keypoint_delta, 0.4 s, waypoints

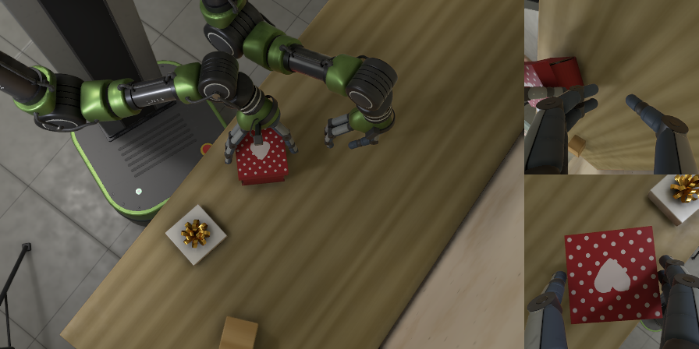R 6 1193 363, 5 91 -42, -99 0 -11, 126, tips 0 -75 146, 12 73 147, -12 73 147. L 188 1190 386, -39 91 -13, 92 38 -10, 38, tips 0 29 145, 12 -27 146, -12 -27 146. Base. Camera 1281, 1 97 25, 100 -1 0

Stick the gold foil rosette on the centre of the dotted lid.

R501487499489499500509499502t500510500i500491500m500491500 L500500500496499500504502499t500500500i500501500m500501500 B500500500
